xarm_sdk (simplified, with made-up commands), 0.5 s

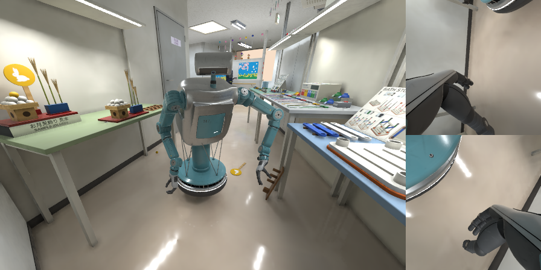R 153 -334 269, -40 -57 -72, 80 16 -57, 24, tips 15 27 124, 21 66 125, 4 66 126. L 444 312 344, 60 11 -79, -19 98 0, 96, tips 15 12 123, 21 -106 124, 4 -106 125. Base. Camera 1059 -433 1036, -86 37 -37, 40 92 -1
right.set_servo_cartesian([152.8, -334.1, 268.5, -141.5, 23.0, 118.8])
right.set_gripper_position(209)
right.move_thumb(15.0, 27.5, 123.9)
right.move_index(21.1, 66.1, 125.3)
right.move_middle(3.9, 66.0, 125.6)
left.set_servo_cartesian([443.6, 312.1, 344.0, -179.7, 37.8, -169.0])
left.set_gripper_position(850)
left.move_thumb(14.9, 12.0, 123.1)
left.move_index(20.9, -105.8, 124.2)
left.move_middle(3.9, -106.4, 125.1)
base.move(0.0, 0.0, 0.0)

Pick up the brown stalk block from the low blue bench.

right.set_servo_cartesian([152.7, -334.2, 268.5, -141.6, 23.0, 118.8])
right.set_gripper_position(211)
right.move_thumb(14.9, 27.3, 123.9)
left.set_servo_cartesian([443.7, 312.1, 343.9, -179.8, 37.8, -169.0])
left.move_thumb(15.0, 11.4, 123.6)
left.move_index(20.8, -105.1, 124.8)
left.move_middle(4.0, -106.1, 125.5)
base.move(15.9, -16.6, 15.5)
